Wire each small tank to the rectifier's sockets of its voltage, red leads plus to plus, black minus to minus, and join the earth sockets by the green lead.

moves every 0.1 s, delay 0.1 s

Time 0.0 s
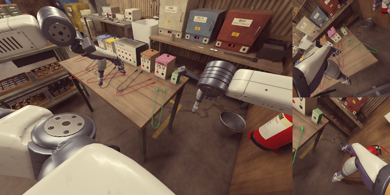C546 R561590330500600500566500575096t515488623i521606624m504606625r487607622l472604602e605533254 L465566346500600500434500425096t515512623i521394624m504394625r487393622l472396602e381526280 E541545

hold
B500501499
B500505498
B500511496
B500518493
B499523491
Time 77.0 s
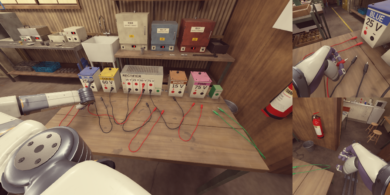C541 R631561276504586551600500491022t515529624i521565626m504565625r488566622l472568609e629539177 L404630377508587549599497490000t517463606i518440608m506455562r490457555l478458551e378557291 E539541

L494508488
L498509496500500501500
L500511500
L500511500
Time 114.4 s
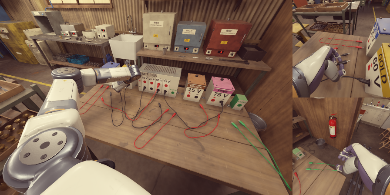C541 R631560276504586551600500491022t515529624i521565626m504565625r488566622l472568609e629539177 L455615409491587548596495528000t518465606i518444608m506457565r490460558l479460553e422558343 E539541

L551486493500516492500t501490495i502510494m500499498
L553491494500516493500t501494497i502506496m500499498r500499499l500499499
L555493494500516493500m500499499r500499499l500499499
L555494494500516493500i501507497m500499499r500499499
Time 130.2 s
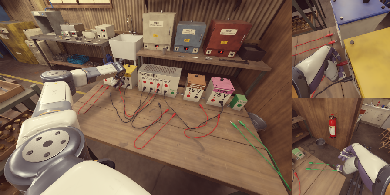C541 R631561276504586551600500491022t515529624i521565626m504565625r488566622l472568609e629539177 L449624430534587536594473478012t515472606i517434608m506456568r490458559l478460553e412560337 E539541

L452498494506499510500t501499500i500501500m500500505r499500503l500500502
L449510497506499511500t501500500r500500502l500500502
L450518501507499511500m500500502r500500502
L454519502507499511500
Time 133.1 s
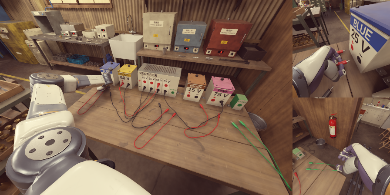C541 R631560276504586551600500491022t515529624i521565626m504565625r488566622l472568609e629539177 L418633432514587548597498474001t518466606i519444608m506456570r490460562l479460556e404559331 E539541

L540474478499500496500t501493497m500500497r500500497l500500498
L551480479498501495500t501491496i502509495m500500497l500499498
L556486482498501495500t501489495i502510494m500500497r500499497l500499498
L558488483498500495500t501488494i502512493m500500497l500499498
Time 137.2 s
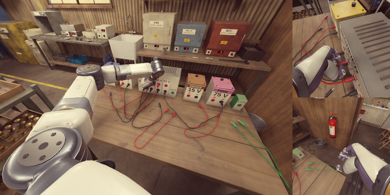C541 R631560276504586551600500491022t515529624i521565626m504565625r488566622l472568609e629539177 L509614411537585538592471476001t516465606i519444608m507455563r490457556l478458551e442560350 E539541

L504500506t505475483i505524481
L505499509i506524481
L505499509
L505499510
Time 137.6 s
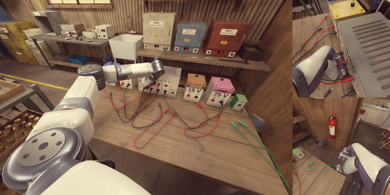C541 R631560276504586551600500491022t515529624i521565626m504565625r488566622l472568609e629539178 L510614413536585537593471476000t516464605i518443608m507455563r490457556l478459551e444560351 E539541

L505499512
L506500513
L506500511
hold
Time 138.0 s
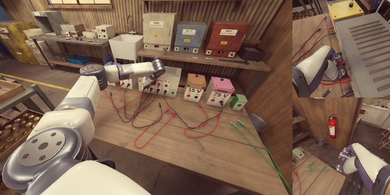C541 R631560276504586551600500491022t515529624i521565626m504565625r488566622l472568609e629539178 L511614415536585537593471476000t514464605i518443609m507455563r490457556l478459551e446561352 E539541

L505499511
hold
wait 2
L502500504
L500500498t506482489i505520486
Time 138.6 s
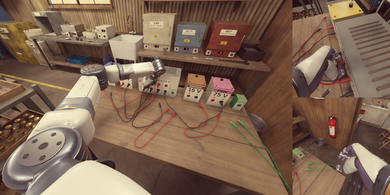C541 R631560276505586551600500491022t515529624i521565626m504565625r488566622l472568609e630539178 L511614415536585538593471476000t513464605i518443609m507455563r490457556l478459551e446561352 E539541

L499500497t502493497i502508496
L500500497t499501500i500499500
Lt498503500i499497500
L500499498t499505500i499495499
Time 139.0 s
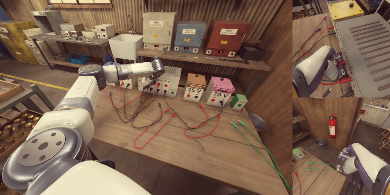C541 R631560276504586551600500491022t515529624i521565626m504565625r488566622l472568609e629539177 L510614413537585538593471476002t514465606i519441609m507455563r490457556l478459551e444560350 E539541

L497494496500500501500t501509501i499491498m500501505r500502503l501501504
L491487494500499502500t503505501m500501506l501501503
L476482494501497503500i500497500m500500506r500502507l501502506
L462483496501495504500t502499500m500500506r500500504l500501503e474490494
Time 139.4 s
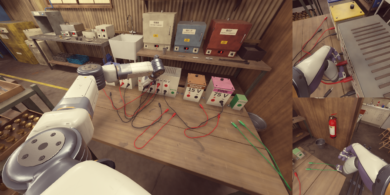C541 R631560276504586551600500491022t515529624i521565626m504565625r488566622l472568609e629539177 L508610412535585538593472476013t515473607i517433607m507456568r490459559l478460554e440559350 E539541

L450493501501494504500m500500505r500500503l500500503e467491491
L446503507501495504500i500501500r500500502l500500502e467498489
L443512511501495504500t501500500m500500502r500500502e469502489
L445514513501495505500r500500502l501500502
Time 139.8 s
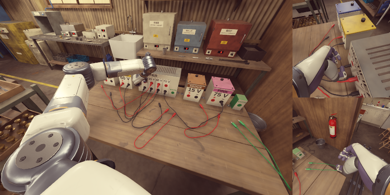C541 R631560276504586551600500491022t515529624i521565626m504565625r488566622l472568609e629539177 L488608413528586542596478483012t517472606i518434608m507456573r490459563l478461558e428557346 E539541

L445515513501495505500r500500502
L445515512501495505500
L445514513502495504500r500501501
L444515513502494504500
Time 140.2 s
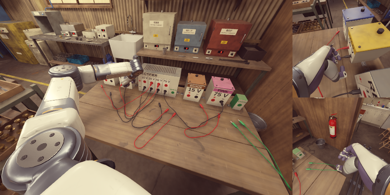C541 R631560276504586551600500491022t515529624i521565626m504565625r488566622l472568609e629539177 L466614418519587545598484489012t517472606i518434608m507456574r490459566l479461559e418558341 E539541

L444515513501494505500
L445515513501495505500
L445515513501495505500
L445514513502495504500
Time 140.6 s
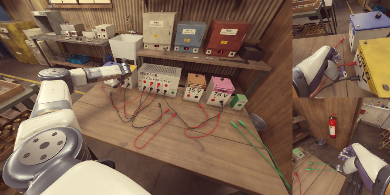C541 R631560276504586551600500491022t515529624i521565626m504565625r488566622l472568609e629539177 L443620423510587547599490496012t517472606i518434608m507456574r490460566l479460559e412559337 E539541

L445515512502495504500
L445514512502495504500
L448514512501495504500
L452513512501495504500
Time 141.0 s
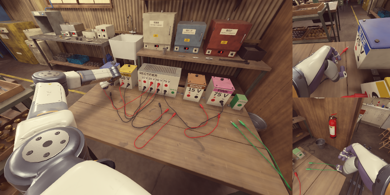C541 R631560276504586551600500491022t515529624i521565626m504565625r488566622l472568609e629539177 L421626429502587550600496503012t517472606i518434608m507456574r490460566l479460559e409560335 E539541

L463510509501496504500
L474507506
L487503503
hold
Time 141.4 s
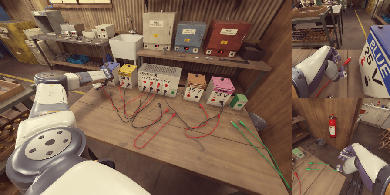C541 R631560276504586551600500491022t515529624i521565626m504565625r488566622l472568609e629539177 L407630432497586550600500507012t518472606i518434608m507456574r490460566l479460559e409561335 E539541

hold
hold
hold
L500502505500499500500e507499505
L499505510
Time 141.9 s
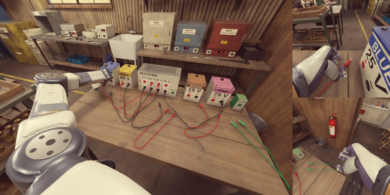C541 R631560276504586551600500491022t515529624i521565626m504565625r488566622l472568609e629539177 L407630432496586550600500508012t517472606i518434608m507456574r490460566l479460559e410562336 E539541

L498509514500499501500
L497513513500498501500
L498514509
L499512504t500495500i500505500
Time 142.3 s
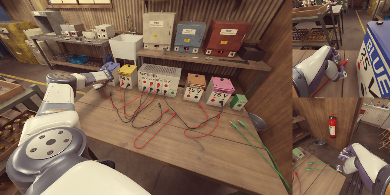C541 R631561276504586550600500491022t515529624i521565626m504565625r488566622l472568609e629539177 L406635437495586550600500510012t517472606i518434608m507456574r490460566l479460559e417565340 E539541

L500508501
L500504500i501505500
L500502500t500498500i501505500
Lt500503500i500501500
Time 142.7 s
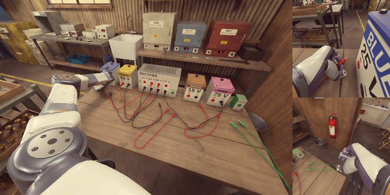C541 R631561276504586551600500491022t515529624i521565626m504565625r488566622l472568609e629539177 L406637438495586550600500510004t518467607i518440608m507456574r490460566l479460559e418566340 E539541

L500501500t500498498i501505497m500500499r500500499l500500499
Lt501491495i502509494m500500497r500500497l500500497
Lt501486493i502512492
L500499499t501490495i501509495m500500497r500500497l501500497
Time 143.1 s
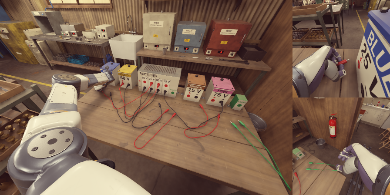C541 R631560276504586551600500491022t515529624i521565626m504565625r488566622l472568609e629539177 L406637437495586550600500510001t518465604i519443606m507456572r490460564l479460557e418566340 E539541

L501494497500501499500t501493498i501507498m500500497r500500497l501499498
L501488494500502498500t501496499i501505499m500500497r500500497l501499498
L502484492500504496500m500500497r500500497l500500498
L504483491499507495500m500500497r500500497l500500498
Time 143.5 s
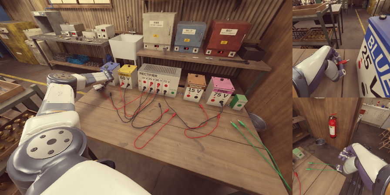C541 R631561276504586551600500491022t515529624i521565626m504565625r488566622l472568609e629539177 L407634435498586550600498507001t518465605i519443608m507456568r490460560l479460554e413563338 E539541

L504486494499510492500t501494498i501507497m500500497l500500498
L502491497498512490500
L501494498498513488500t501493497i501508496m500500497r500499498l500499498
L502495499499514488500t501494497i501507496m500499498
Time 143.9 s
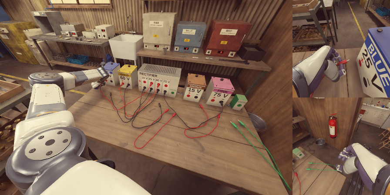C541 R631561276504586551600500491022t515529624i521565626m504565625r488566622l472568609e629539177 L408629434517587547599485492001t518465606i518443608m507456565r490460558l479459552e405560332 E539541

L502495499499513489500m500499498
L502496500499511491500t501494498r499498499
L502497500499508493500
L502498500500506495500
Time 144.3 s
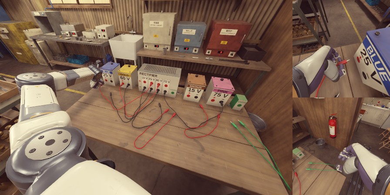C541 R631560276504586551600500491022t515529624i521565626m504565625r488566622l472568609e629539177 L410628433534584542594473478001t518465606i518443608m507455563r490458556l478459551e401558329 E539541

hold
hold
hold
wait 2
L501500507498506501500
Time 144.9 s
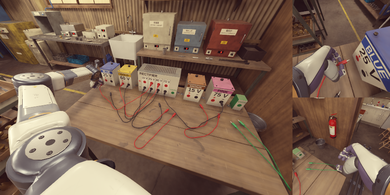C541 R631561276504586551600500491022t515529624i521565626m504565625r488566622l472568609e629539177 L410627433537583542592471475001t518466606i518443608m507455563r490458556l478459551e400558328 E539541

L503500514496511501500
L504500517497509501500
L505500514
L504500511
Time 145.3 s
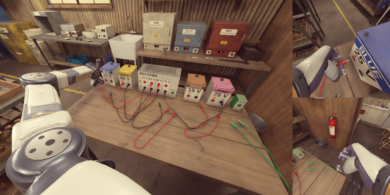C541 R631561276504586551600500491022t515529624i521565626m504565625r488566622l472568609e629539177 L412627438541585535590471467001t518466606i518443608m507455563r490458556l478459551e406560332 E539541

L502499508500500500500
L501499506
L501500505
hold
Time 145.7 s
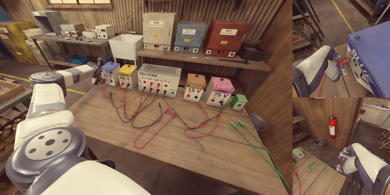C541 R631560276504586551600500491022t515529624i521565626m504565625r488566622l472568609e629539177 L413627441541585534590471467001t517466606i518443608m507455563r490458556l478459551e409561335 E539541

L501500502t502493497i502508496r500499500
Lt503491496i502509495
Lt503490495i502511494
Lt502488495i502512493
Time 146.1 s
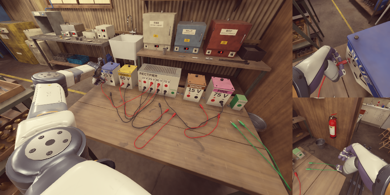C541 R631560276504586551600500491022t515529624i521565626m504565625r488566622l472568609e629539177 L413627441540585535590471467001t517465606i519443608m507455563r490457556l478459551e409561335 E539541

Lt503487494i503513492
Lt503485493i503514491
L502500503t504479487i505520485
L504500504t504476485i505522483
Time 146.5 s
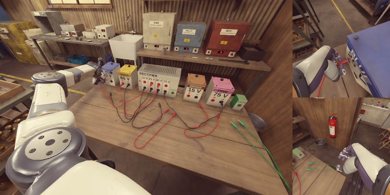C541 R631560276504586551600500491022t515529624i521565626m504565625r488566622l472568609e629539177 L413627441540585535590471467001t517465606i518443608m507455563r490457556l478459551e409561335 E539541

L507500506t505475484i506524482
L508500507i506524481
L509499509
L509498510
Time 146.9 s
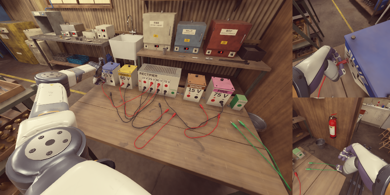C541 R631560276504586551600500491022t515529624i521565626m504565625r488566622l472568609e629539177 L414627443540585534590471467000t517464606i518443608m507455563r490457556l478459551e412561337 E539541

L510499510
L511499510
L511499511t504476483
L511500511
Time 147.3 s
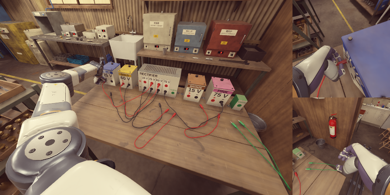C541 R631560276505586551600500491022t515529624i521565626m504565625r488566622l472568609e630539178 L414627445539585534590471468000t516464606i518442609m507455563r490457556l478459551e414562339 E539541

L511500511
hold
L511500510
hold
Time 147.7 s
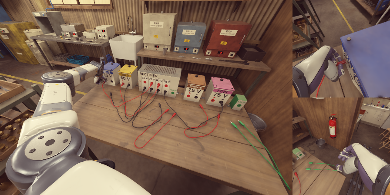C541 R631560276505586551600500491022t515529624i521565626m504565625r488566622l472568609e630539178 L415627445539585535590471469000t514463605i518442609m507455563r490457556l478459551e415562340 E539541

hold
L505500503
L499500498t505482489i504520486
L498501497t502494497i502508496
L499500497t499501500i500499500
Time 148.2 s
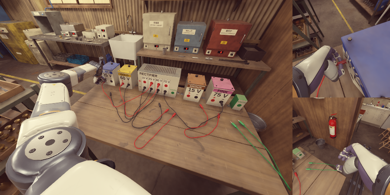C541 R631560276504586551600500491022t515529624i521565626m504565625r488566622l472568609e629539177 L413627443540585535590471467000t515463606i519442609m507455563r490457556l478459551e411561336 E539541

Lt499503500i499497500
L500499498t499505500i499495500
L497494495500499501500t501509500i499493498m500501505r500502503l500500503
L495487491500496502500t502506501m500501506r500503504l500501503
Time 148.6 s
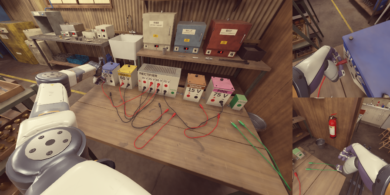C541 R631561276504586551600500491022t515529624i521565626m504565625r488566622l472568609e629539177 L413626442540585535590471467008t515469606i518436609m507455564r490458557l478459552e410561336 E539541

L497483483500492503500t502503501i499498499m500500506r500502506l501502506
L503484475500488505500m499500506l501502504
L511490469501484507500t501500500i500501500m499500505l500500503
L517498468502482508500r500500502l500500502
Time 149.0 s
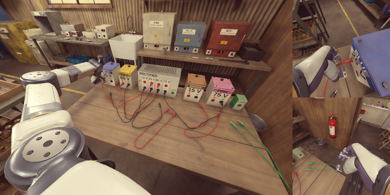C541 R631560276504586551600500491022t515529624i521565626m504565625r488566622l472568609e629539177 L414620434529587540596477481012t517472607i517434608m506456572r490460563l479461557e403558330 E539541

L523505466502481508500m500500502r500500502
L526510465501481508500r500500502
L528512465501481508500r500500502l500500501
L528513466501481509500
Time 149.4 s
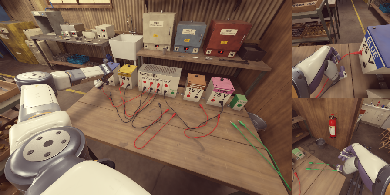C541 R631560276504586551600500491022t515529624i521565626m504565625r488566622l472568609e629539177 L422623421508588548599488506012t517472606i517434608m506456574r490460565l478461559e403558330 E539541

L526512468501482508500e518505516
L525512471500483507500e519504515
L520509477500487506500e517502513
L513506484500491504500e513505509
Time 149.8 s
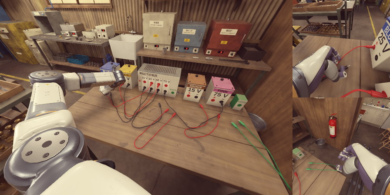C541 R631560276504586551600500491022t515529624i521565626m504565625r488566622l472568609e629539177 L431627409488586549596498528012t517472606i517434608m506456574r490460566l478461559e409559336 E539541

L506503492500495502500e507502505
L502502497
hold
L500500500499500500500
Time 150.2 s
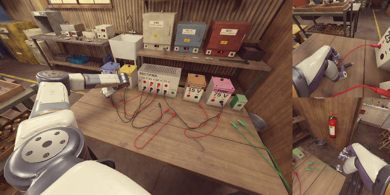C541 R631560276504586551600500491022t515529624i521565626m504565625r488566622l472568609e629539177 L432628407484586548595500532012t517472606i517434608m506456574r490460566l478461559e411560337 E539541

hold
hold
L499505506
L497509512
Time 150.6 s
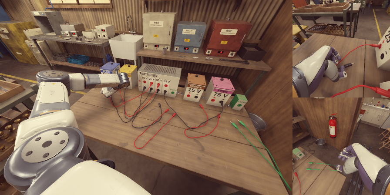C541 R631560276504586551600500491022t515529624i521565626m504565625r488566622l472568609e629539177 L432628408484586548595500532012t517472606i517434608m506456574r490460566l478461559e412560337 E539541

L496515514
L497517510
L498518505
L500515502t500495500i500505500
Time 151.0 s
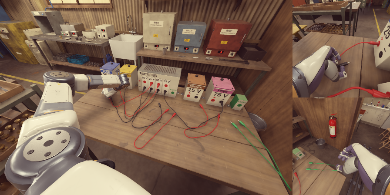C541 R631560276504586551600500491022t515529624i521565626m504565625r488566622l472568609e629539177 L431634412484587548595500532012t517472606i517434608m506456574r490460566l478461559e415562339 E539541

L500510500
L500505500i500505500
Li501505500
Lt500499500i501505500
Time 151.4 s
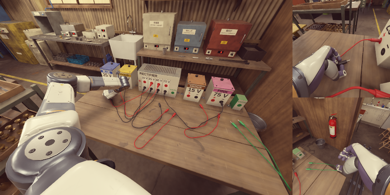C541 R631560276504586551600500491022t515529624i521565626m504565625r488566622l472568609e629539177 L430637412484586548595500532004t517467606i518439608m506456574r490460566l478461559e416563340 E539541

L501502500500501500500t500498500i501505500
Lt500497500
Lt500496498i500506497m500500499r500500499l501500499
L500501500t501490494i502511493m500500497r500500497l501500497
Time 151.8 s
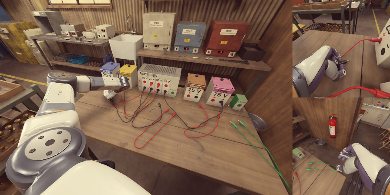C541 R631560276504586551600500491022t515529624i521565626m504565625r488566622l472568609e629539177 L431637412484586548595500531002t518466607i518442608m506456574r490460566l478461559e416563340 E539541

L500495499500502499500t502485491i503516490
L501488497500504498500m500500497r500500497l501500497
L499483499500508496500t501488494i502513493m500500497r500500497
L496482504500512494500t501492496i501509495m500500497l501500498
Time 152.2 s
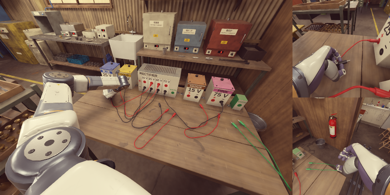C541 R631560276504586551600500491022t515529624i521565626m504565625r488566622l472568609e629539177 L431633411489587548597498526000t518465606i519443608m506456570r490460562l479461556e412561337 E539541

L492482511500514492500t501494497i501508496m500500497r500500497l500500498
L490483517500516491500m500500497l500500498
L488484522500517491500m500500497r500499497l500500498
L486485525500517491500t501492496m500500497l500499498
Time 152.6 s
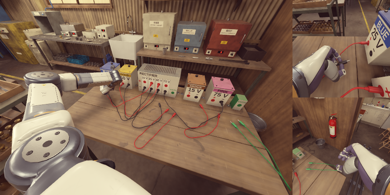C541 R631560276504586551600500491022t515529624i521565626m504565625r488566622l472568609e629539177 L428627417509587548599487505001t518466606i519443608m506456566r490460559l479461553e404558331 E539541

L487488526500516491500t501491495i502509495r500499498
L488492523500516492500t501489495i502511494m500499498r500499498
L490498519501515492500t501488494i502512493l500499499
L491503516501514493500t502486493i503513492r499499499
